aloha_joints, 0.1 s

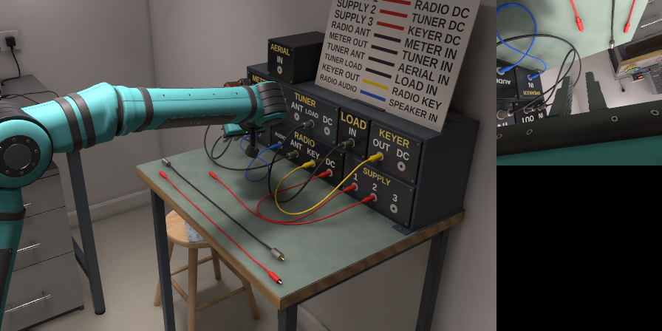R joints 6 16 85 51 77 -88, 856 90 145, 19 75 -64, -95 30 7, 21. Camera 15 -841 688, 62 64 -45, 72 -70 -1
[0.101, 0.279, 1.478, 0.898, 1.341, -1.539, 0.19]

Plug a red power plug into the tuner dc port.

[0.044, 0.281, 1.468, 0.836, 1.350, -1.611, 0.19]
